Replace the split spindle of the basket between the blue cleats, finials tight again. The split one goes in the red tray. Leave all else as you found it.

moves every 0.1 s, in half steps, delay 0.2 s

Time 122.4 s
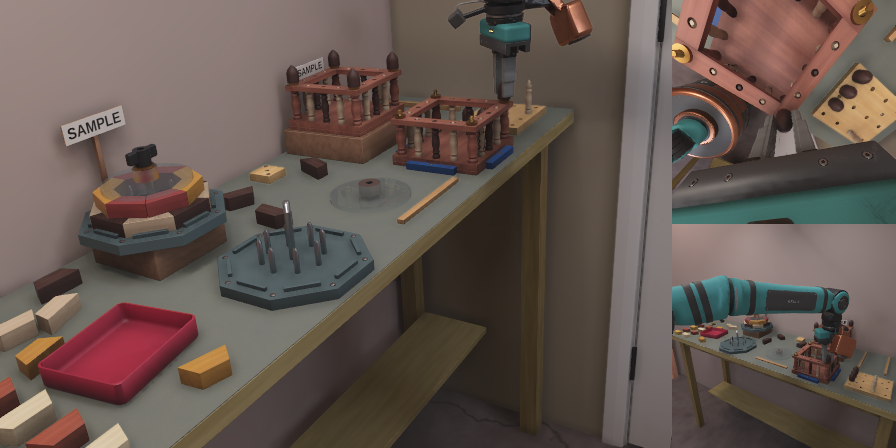C524 R570591582499600500467500594022

R500496498502362500500
R500496498502362500500
R500496498502362500500
R500498498500362502500
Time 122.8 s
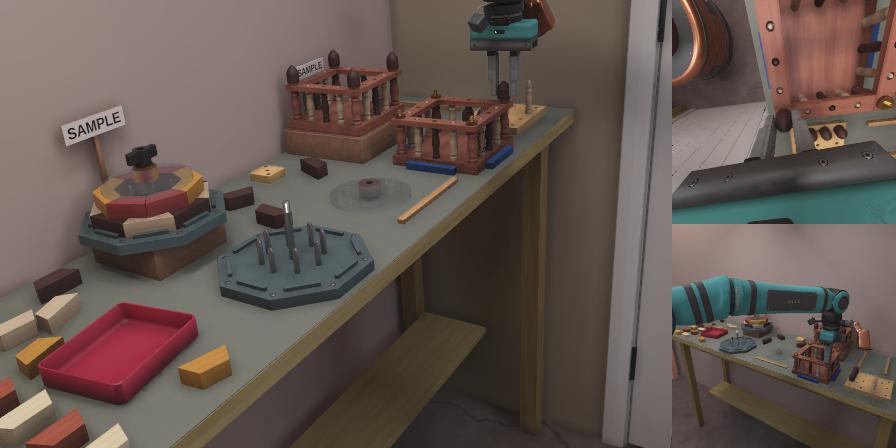C524 R570591582500600500408500539022

R500498498500362502500
R500498498500364502500
R500498498502364502500
R500496498500362502500
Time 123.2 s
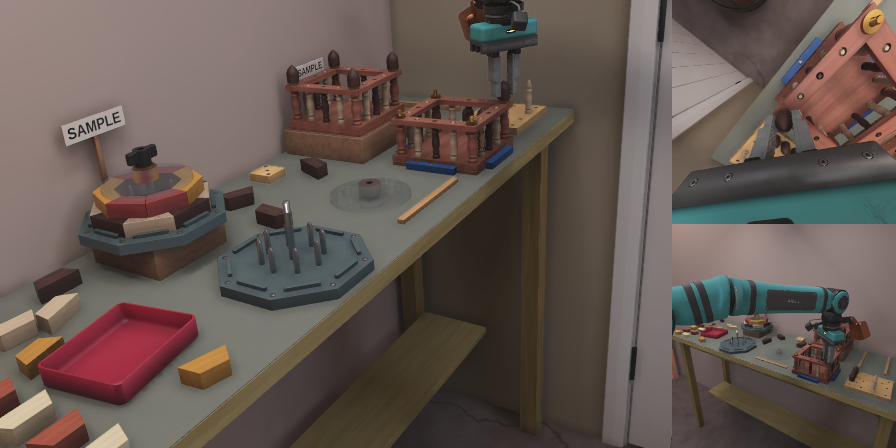C524 R570591582500600500406500467022

R500496498500362500500
R500496498500362500500
R500498498500362500500
R500498498500362502500
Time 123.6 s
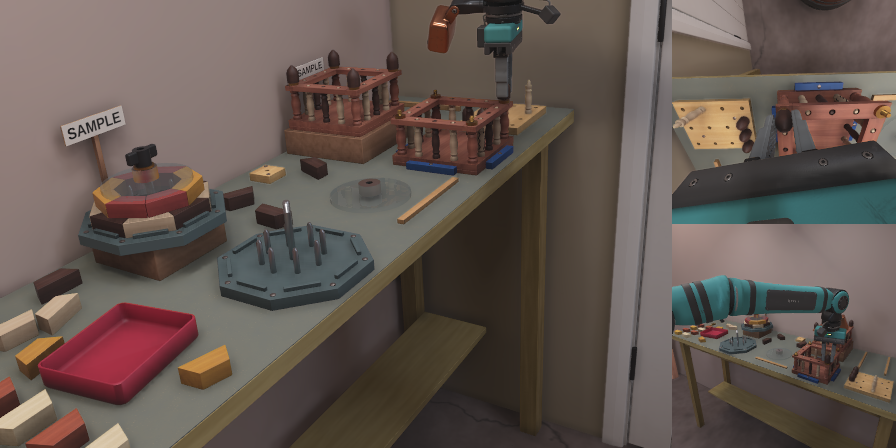C524 R570591582500600500471500404022

R500498498500362500500
R500496498500362500500
R500496498500362500500
R500496498500362500500
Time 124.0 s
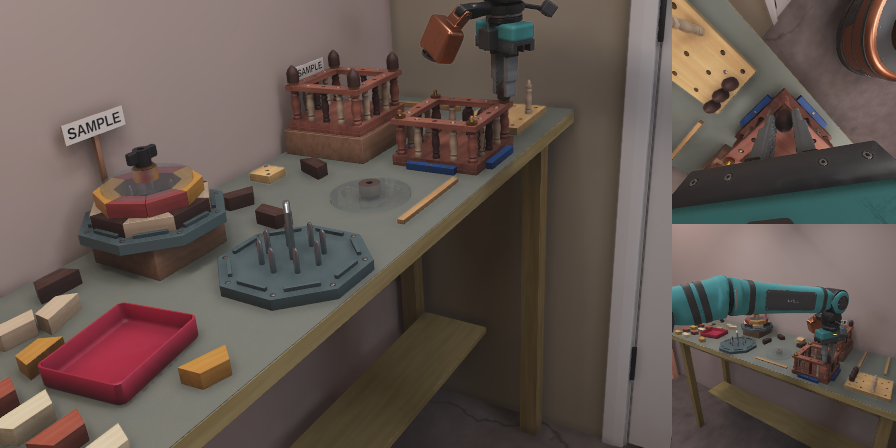C524 R570591582500600500552500415022

R500498498500362500500
R500496498500362498500
R500494498500370498500
R500490498500410498500
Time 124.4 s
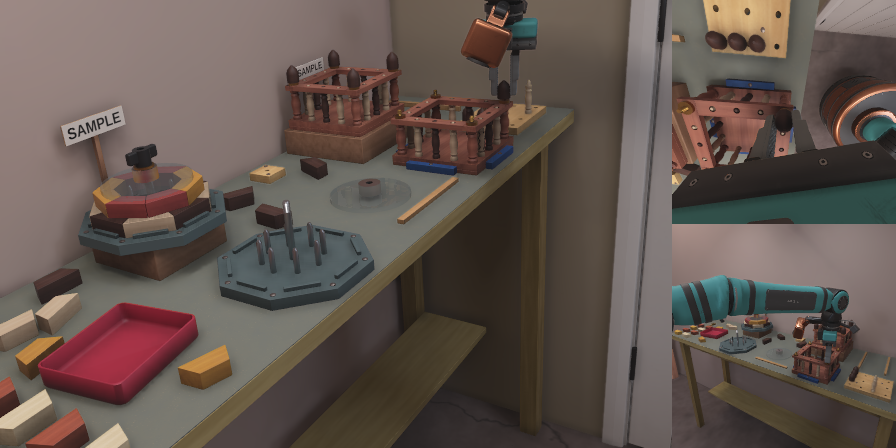C524 R570591582499600500598501482022

R500488498500454500500
hold
hold
hold
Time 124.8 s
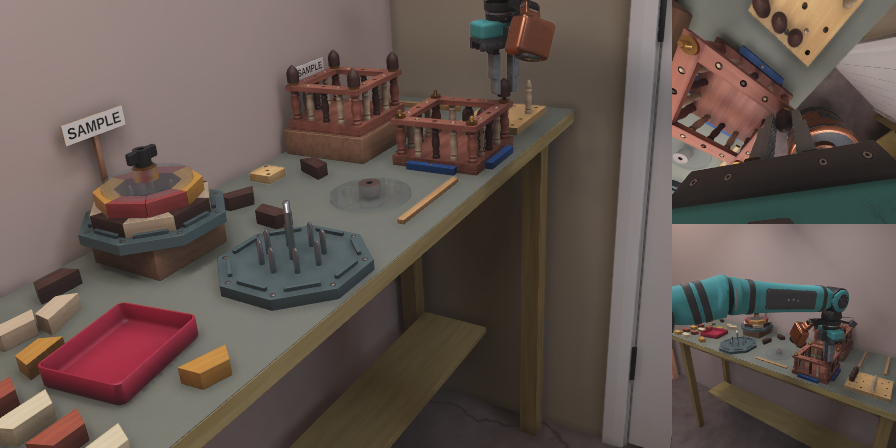C524 R570590582500600500595500531022

R500482498500504500500
R502464500500512500500
R507450509500538500500
R513450524500566500500
R519466541500594500500
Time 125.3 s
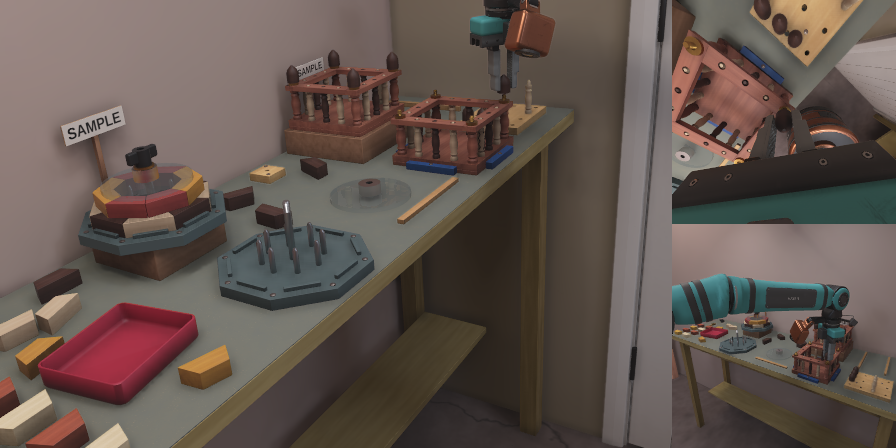C524 R570587583500600500596500529022

R522486553500610500500
R525502560500618500500
R527508560500622500500
R527518558500622500500
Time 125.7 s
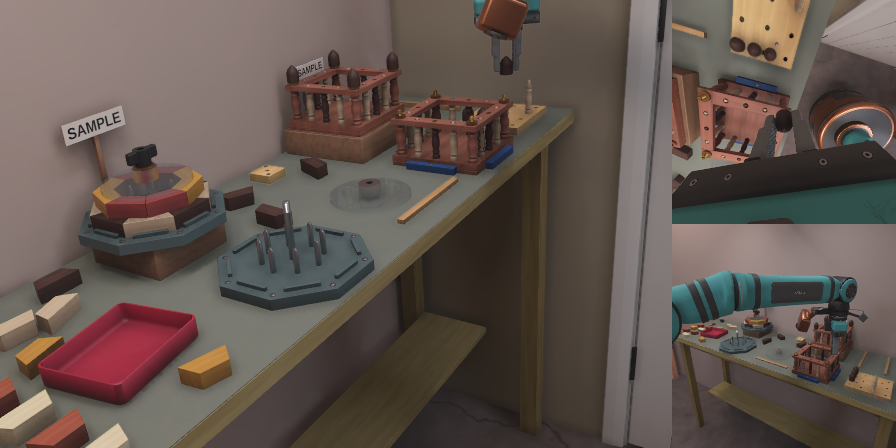C524 R572581589500600500598500481022

R526530552502622500500
R519544541502622500500
R512554530502622500500
R508560517500622500500
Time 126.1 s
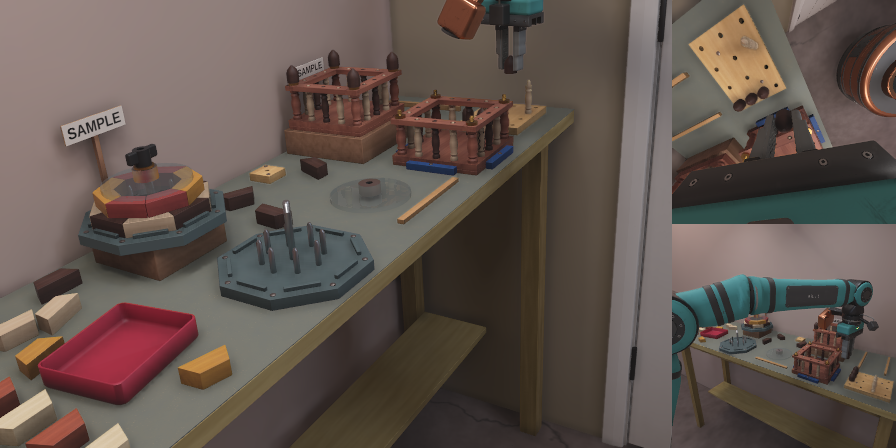C524 R577584599500600499560499420022

R505566507500620500500
R502568500500620500500
R500570498502614498500
R500566498502586498500
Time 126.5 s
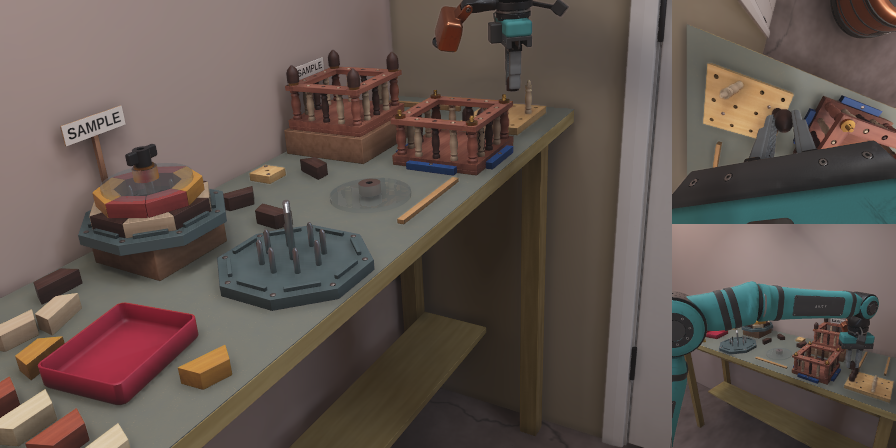C524 R579595604500600499490499401022

R500562498502554500500
R500546496502524500500
R500530496
R499514496500502500500
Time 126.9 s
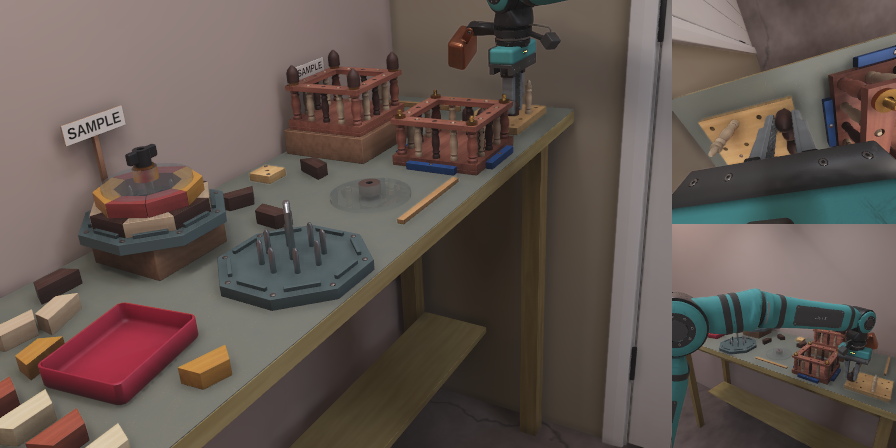C524 R579607604500600500438500421022

hold
hold
R500500498500500500515
hold
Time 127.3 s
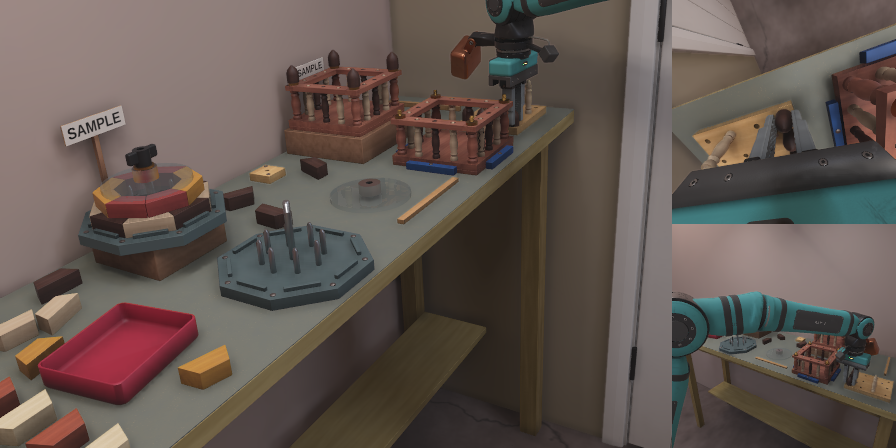C524 R579611604500600500435500424022

R500498498
hold
R500492498
R500482498
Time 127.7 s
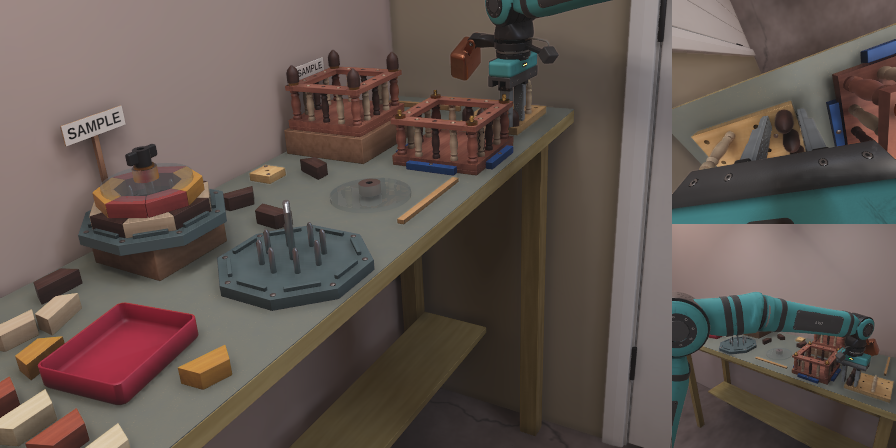C524 R579612604500600500435500424037

R500464498
R500434498
R499410496500498500500
R489398489
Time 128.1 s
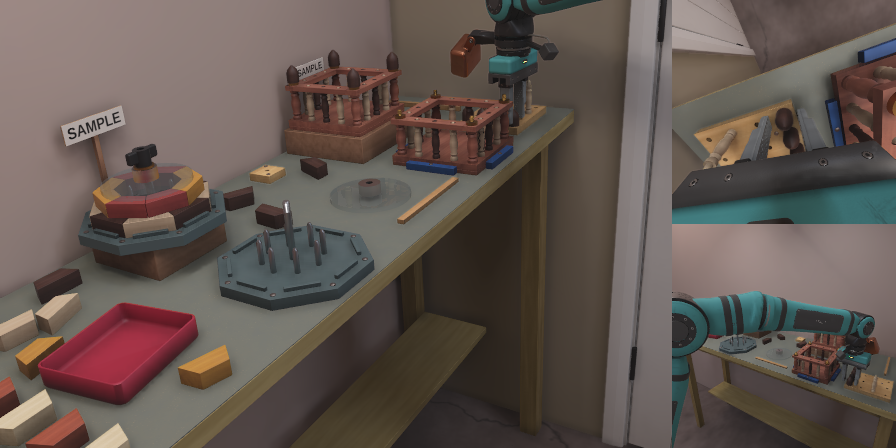C524 R579609604500600500435500424037

R477400475500496500500
R454424452500494500500
R434452431500494500500
R418478413500494500500
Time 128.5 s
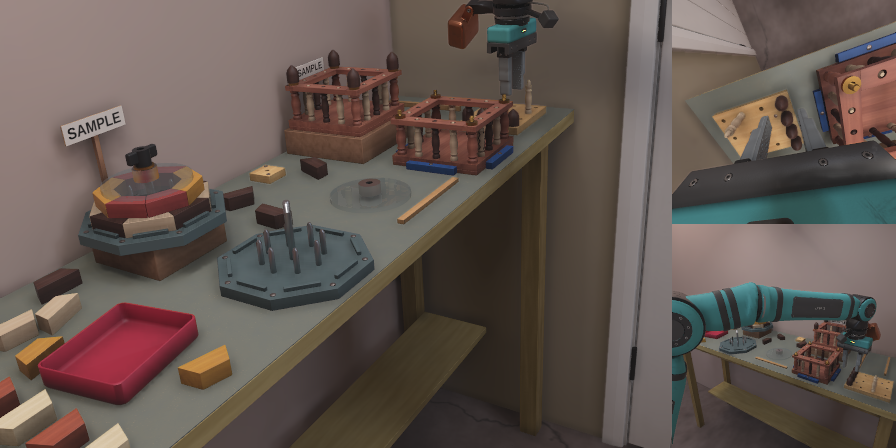C524 R577593602500600500436500423037

R411490406500494500500
R409496404500494500500
R409498406500494500500
R409498406500494502500
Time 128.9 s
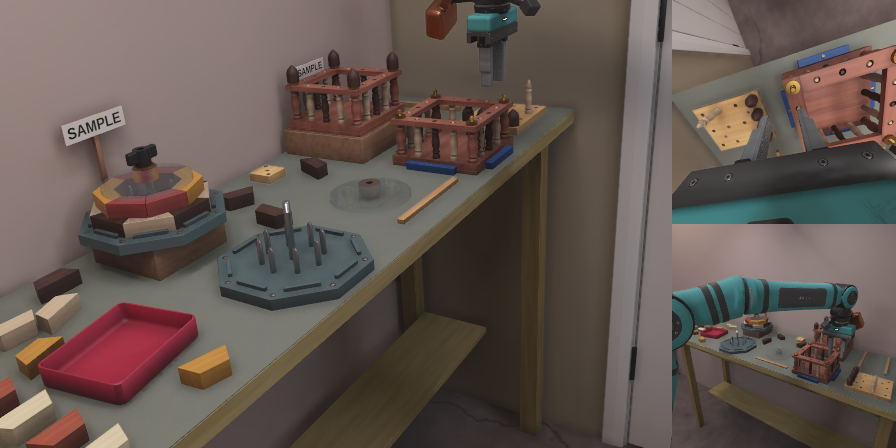C524 R565587589500600500439500421037

R411500406498494502500
R416502413498494502500
R427508422
R448526445500496500500
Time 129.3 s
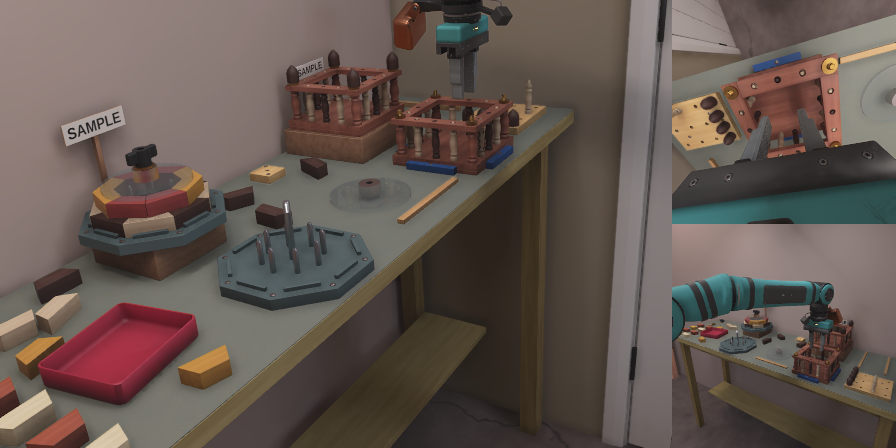C524 R549588573500600500442500419037

R470544466
R488550484
R497542494
R500524498
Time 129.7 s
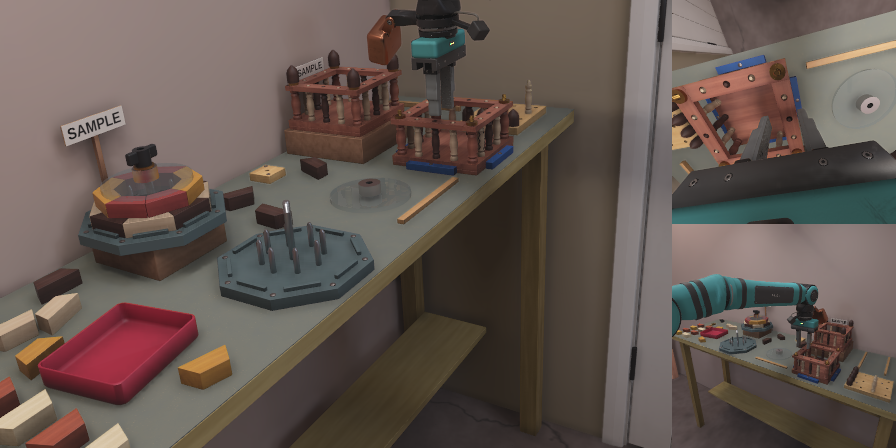C524 R538592562501600500444501417037

hold
hold
hold
hold
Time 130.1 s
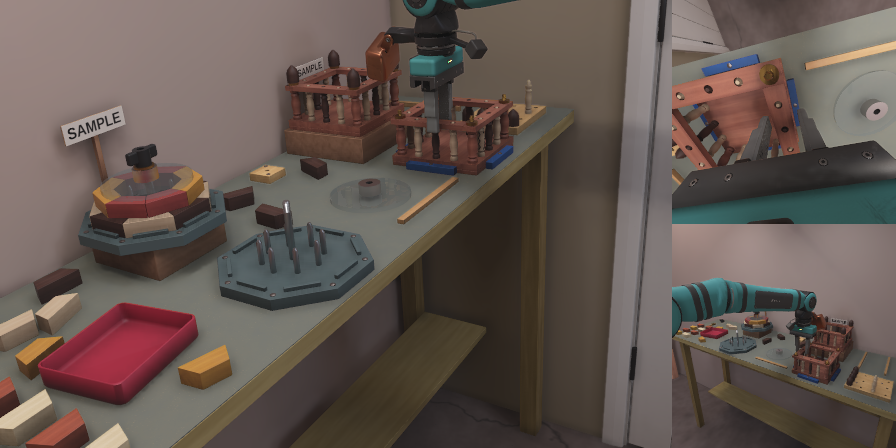C524 R537598561500600500444500417037

hold
R502498500500500502463
hold
hold
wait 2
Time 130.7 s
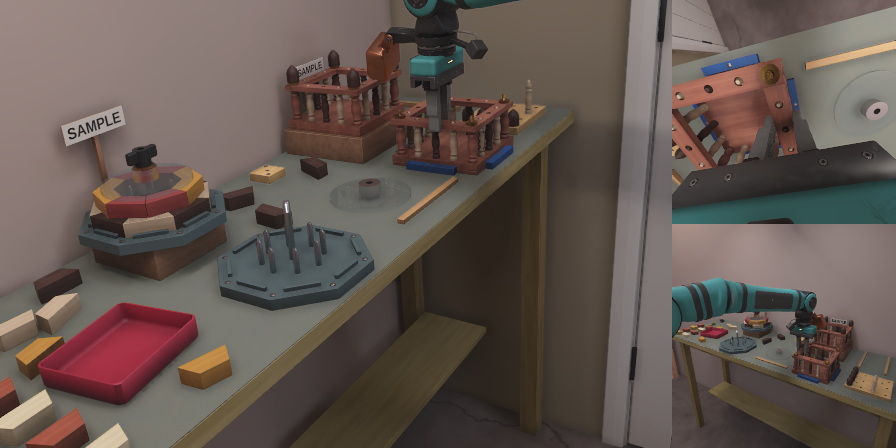C524 R537598562500600500444500417024

R502492498
R502486498
R502478498
R502472498
R502468500
R502466500
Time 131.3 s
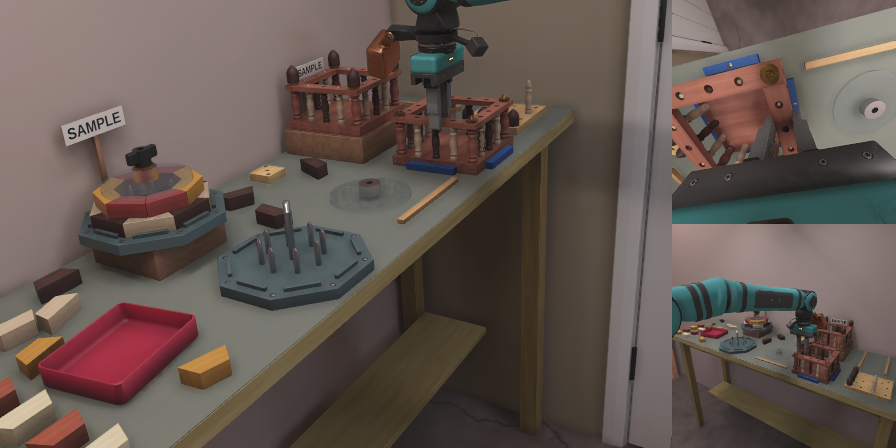C524 R537596562499600500444499417024

R502466500
R502470498
R502478498
hold
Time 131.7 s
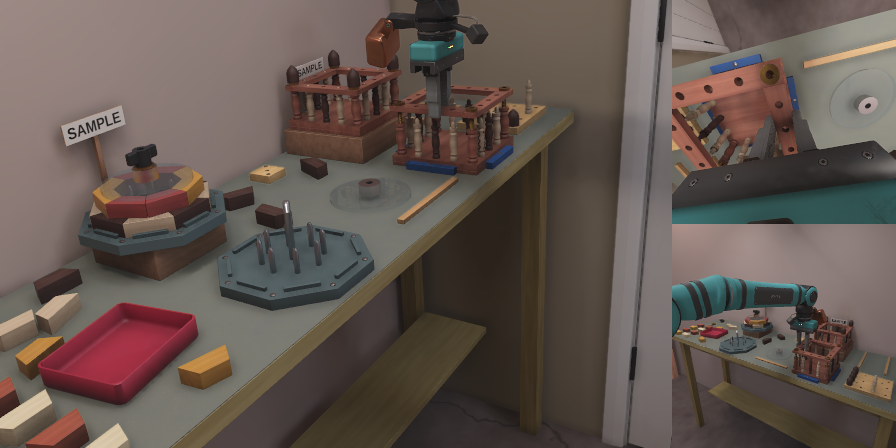C524 R538591562499600500444499417024

hold
hold
R509498509
R517496522
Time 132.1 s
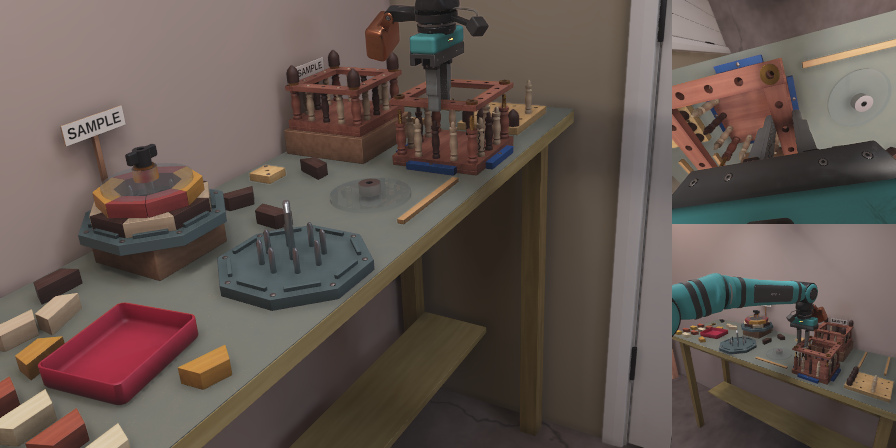C524 R538589562499600500444499417024

R531496542
R541494556502502498500
R552494569
R559494578
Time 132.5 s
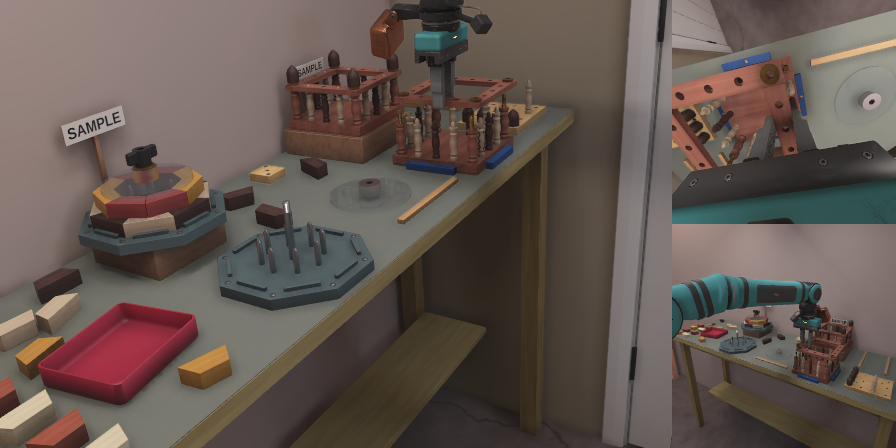C524 R541589566499600500444499417024

R562494584
R562494584
R562492584
R562492584
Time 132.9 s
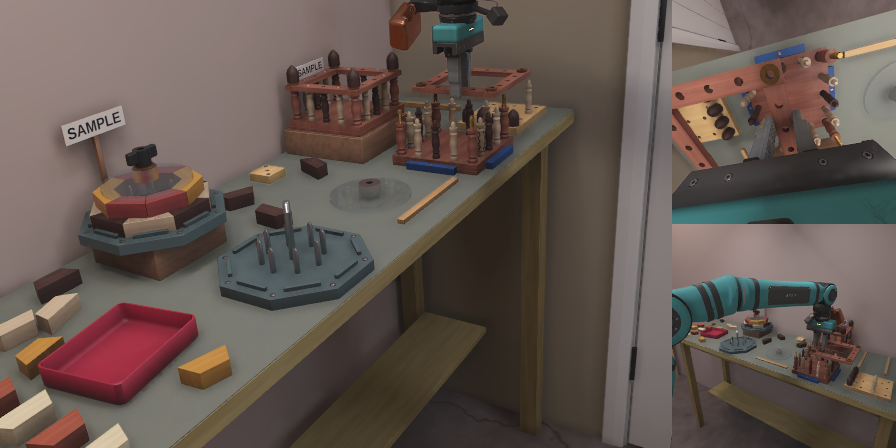C524 R550588580500600500443500418024

R558494586
R549494589
R531498593
R510502596
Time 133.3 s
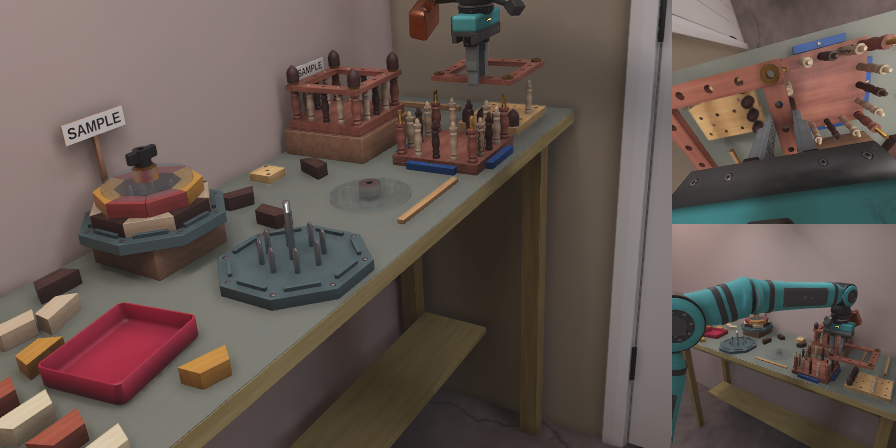C524 R561587595500600500443500418024

R478504592
R455506585
R432508572
R423510565
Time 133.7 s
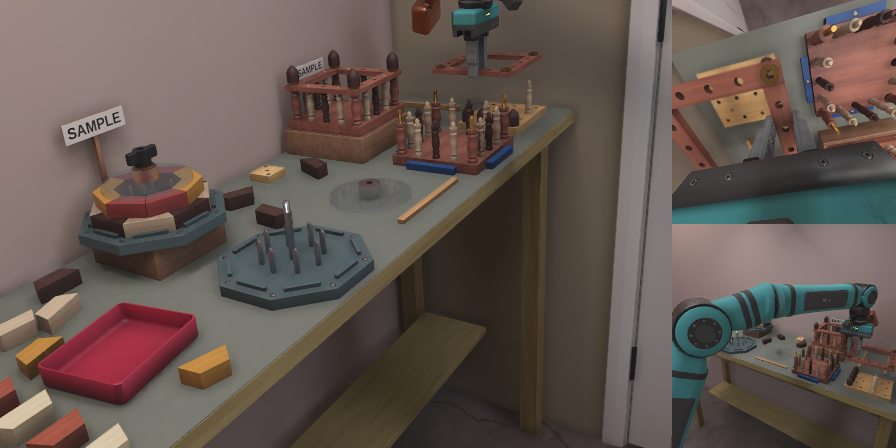C524 R561588612500600500443500418024

R418510560
R416510558
R416514558
R419524554
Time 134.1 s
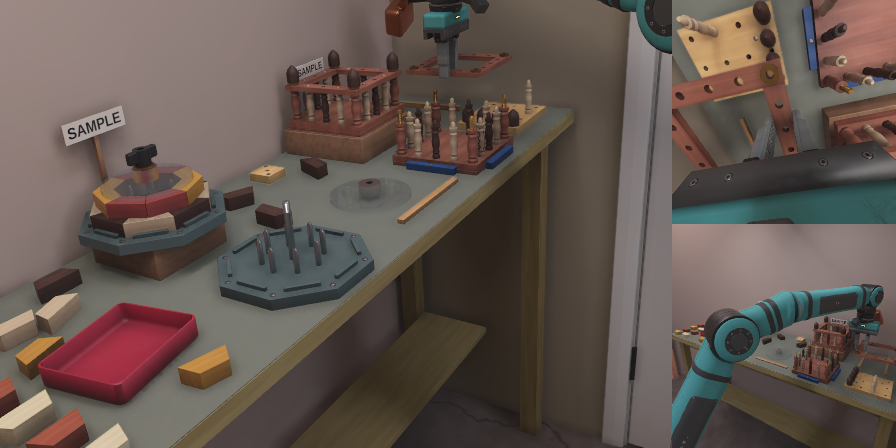C524 R548590624500600500443500418024

R432544548
R447564536
R467578522
R485582510
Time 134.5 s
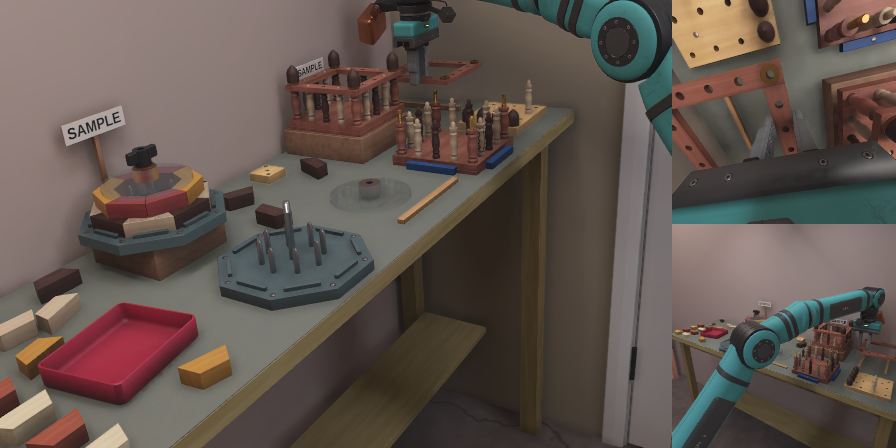C524 R535596634500600500443500418024

R496570501
R500554498
R500534496
R500522498
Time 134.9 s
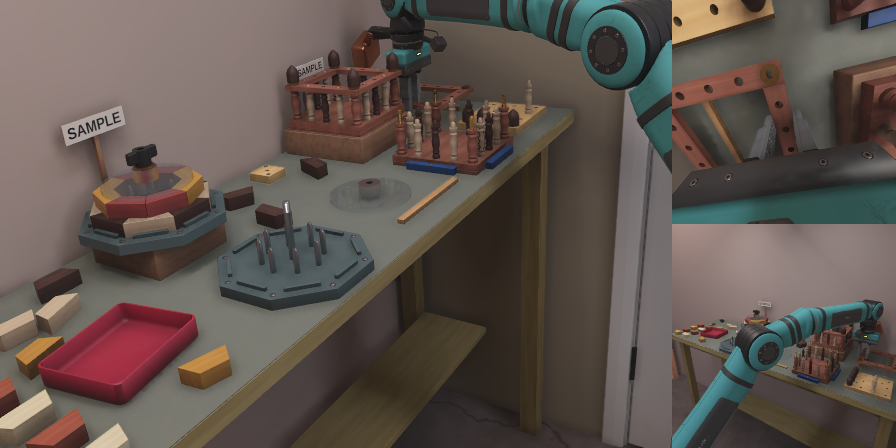C524 R531610636500600500443500418024

R500510498
hold
R500498498
hold
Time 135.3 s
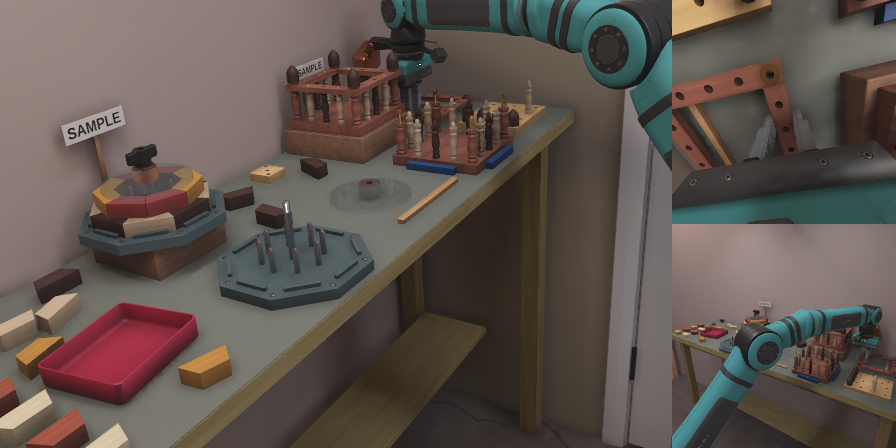C524 R531614636500600500443500418024

hold
R500498498500500500510
R500498498500500500509
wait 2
R500490498
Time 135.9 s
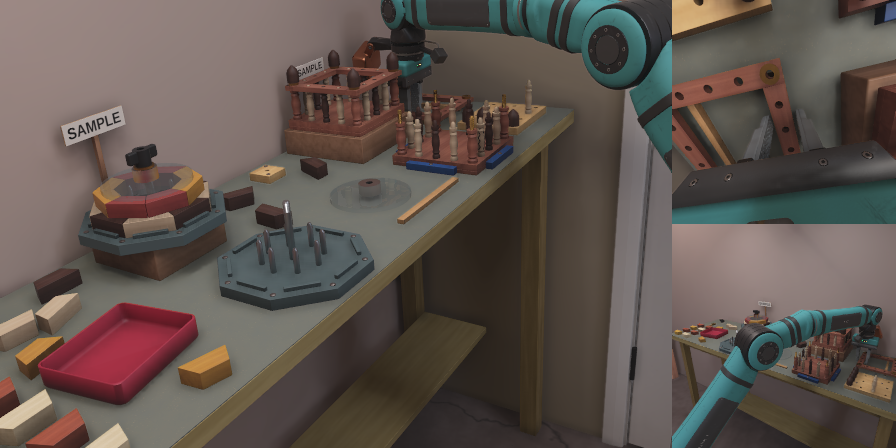C524 R531614636500600500443500418033

R500476498
R500452498
R500424498
R503402494
R503386492500502500500
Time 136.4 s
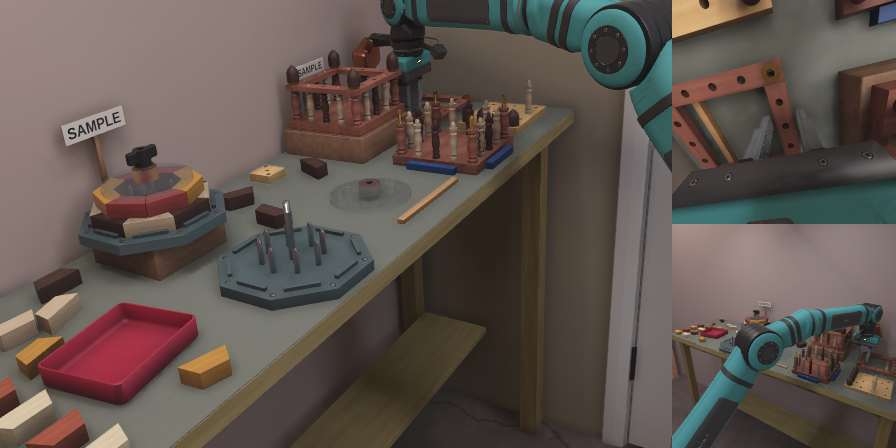C524 R531611636500600500443500418033

R507392477500510500500
R514410455500524500500
R522438424500540500500
R531464399500556500500
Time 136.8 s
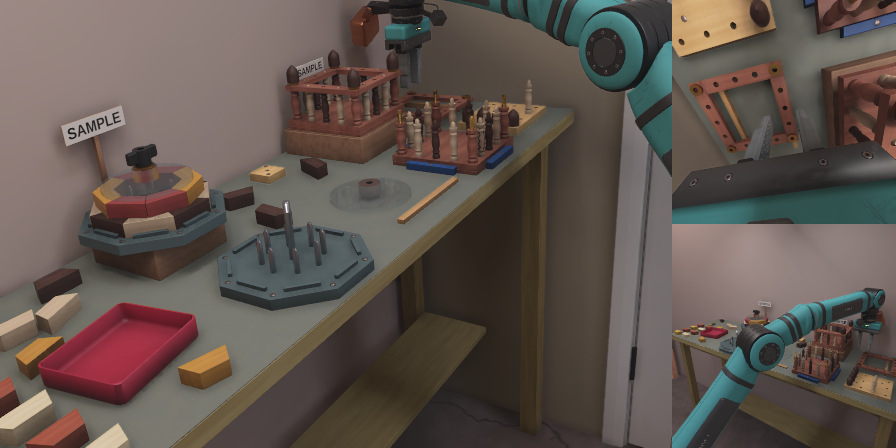C524 R532593635500600500442500419033

R537484384500568500500
R538494378500574500500
R538498378500574500500
R538498378500574500500
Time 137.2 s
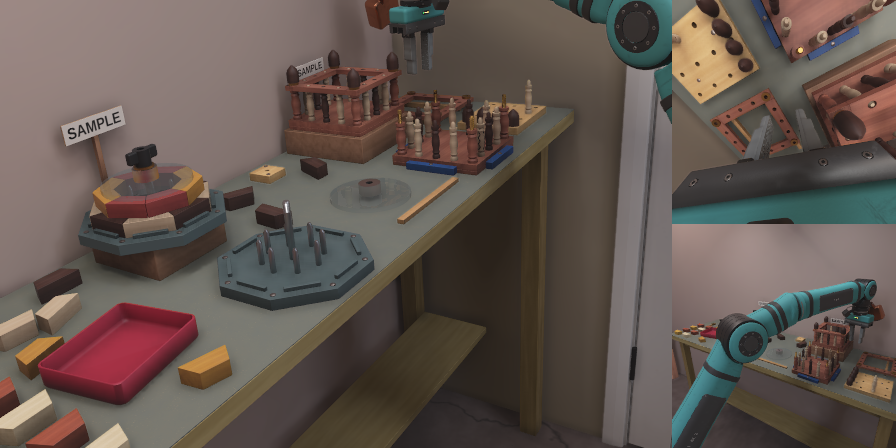C524 R536586620500600500421500439033

R538498378500574500500
R540496378500574500500
R538496378500574500500
R538496376500572500500
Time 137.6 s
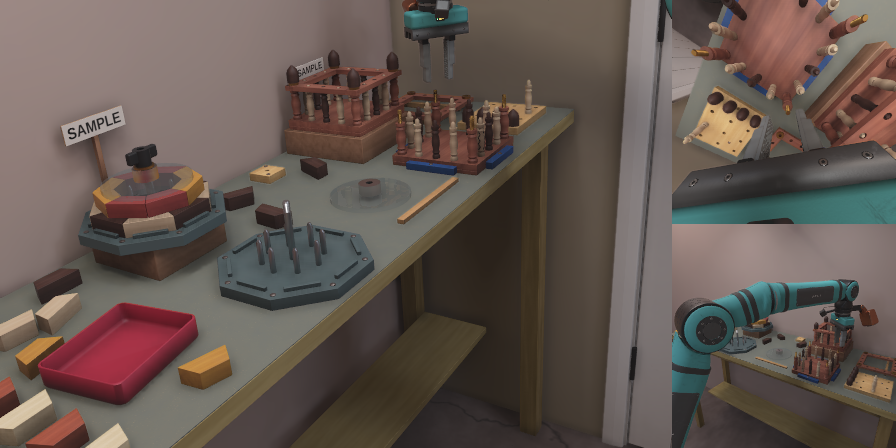C524 R543586599500600500402500480033

R538498378498572500500
R537498380498570500500
R534504393498562500500
R527518413500546500500
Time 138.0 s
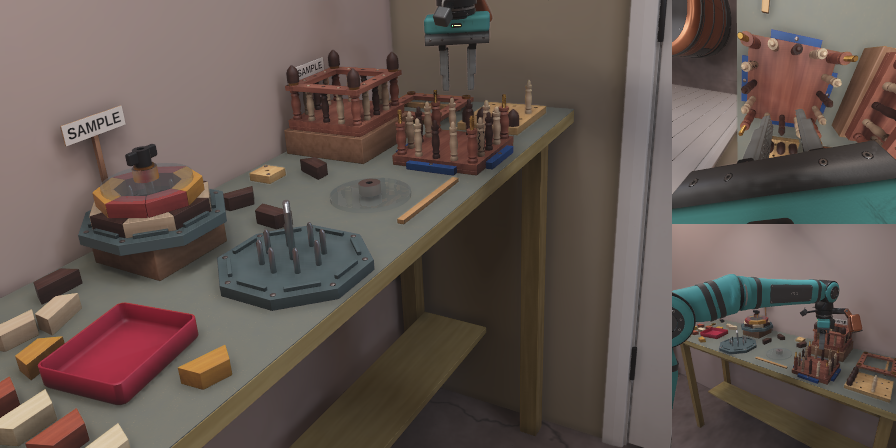C524 R550586578500600501403500525033

R519538442500530500500
R510558469500516500500
R503562488
R500552496
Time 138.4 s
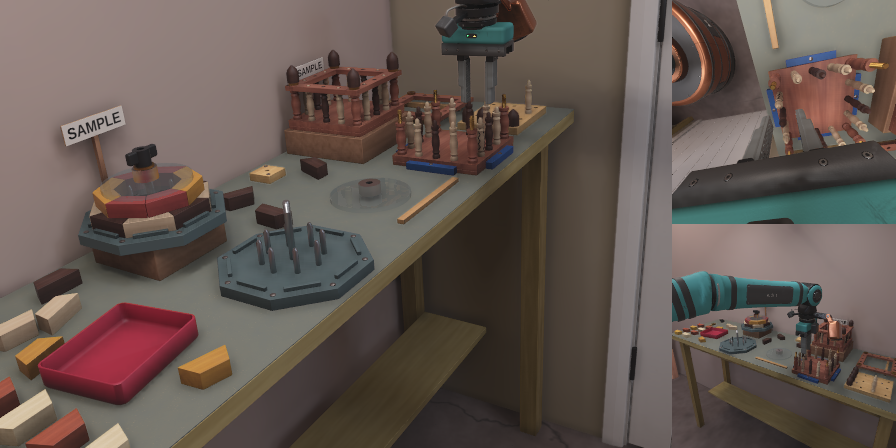C524 R555589562499600501416499554033

R502532498
R502516498
hold
hold
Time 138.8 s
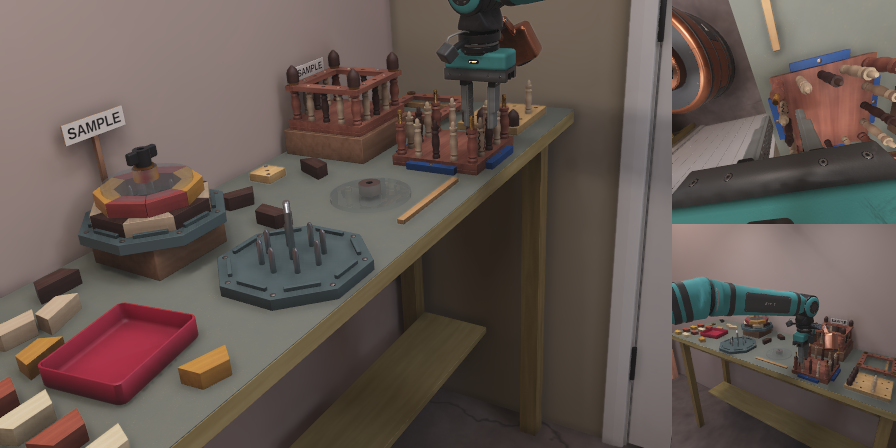C524 R555599560500600500417500556033

hold
R500498498500500500497
hold
R500496498500500500497
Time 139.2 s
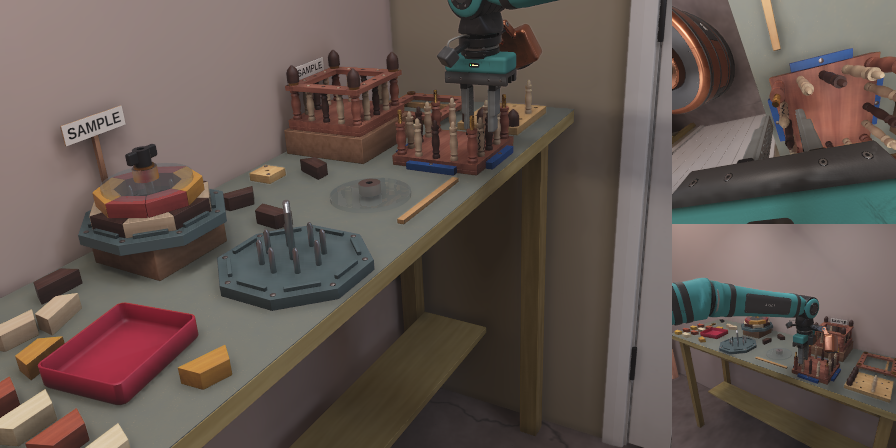C524 R555599560500600500417500556033

hold
R502496498500500500497
hold
R502498498500500500497
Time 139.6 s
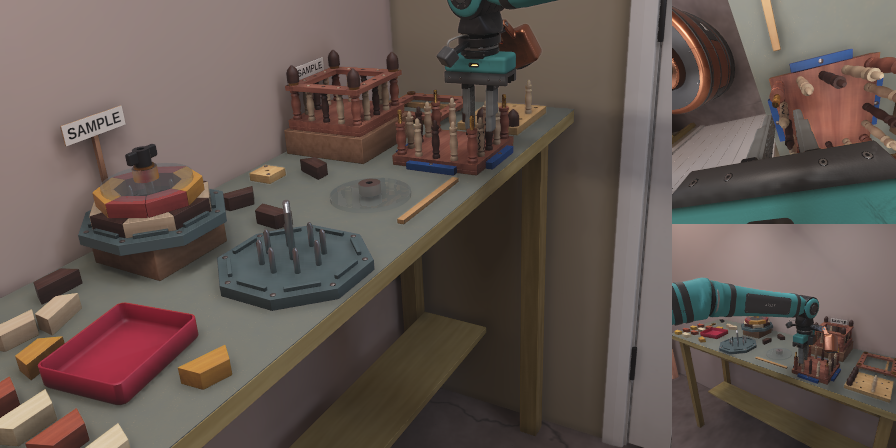C524 R555599560500600500417500556027

hold
R500498500500500500497
hold
R500498498500500500497
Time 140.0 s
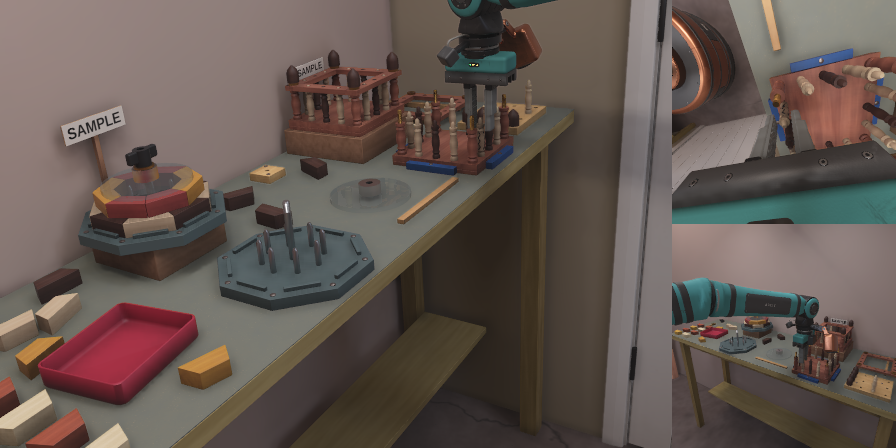C524 R555599560500600500417500556021

hold
R502498498500500500497
hold
R502498500500500500497
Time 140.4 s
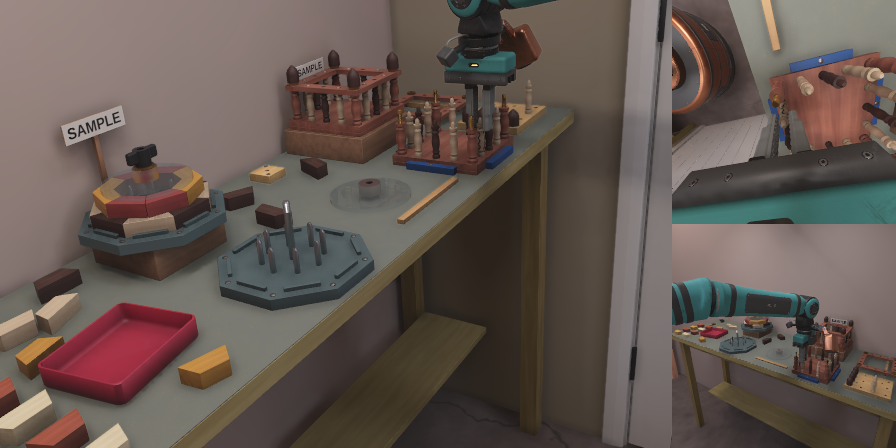C524 R555599560500600500417500556015

hold
R500498498
hold
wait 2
R500490498
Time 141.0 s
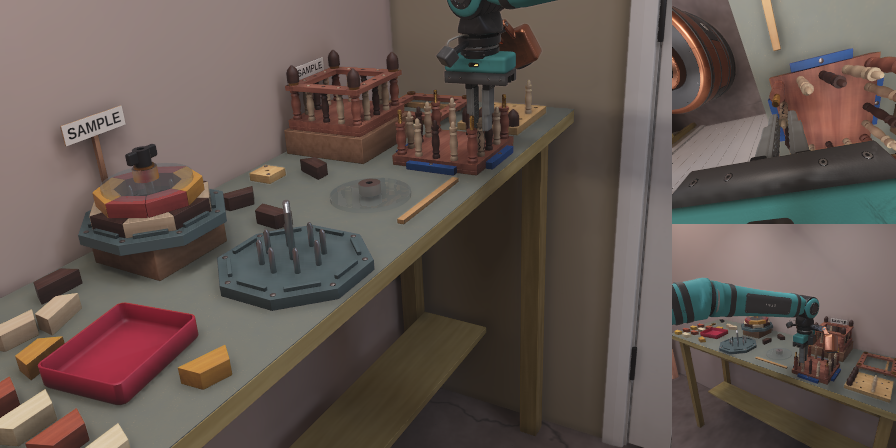C524 R555599561500600500417500556013

R502484498
R502476498
R502476498
R500482498
hold
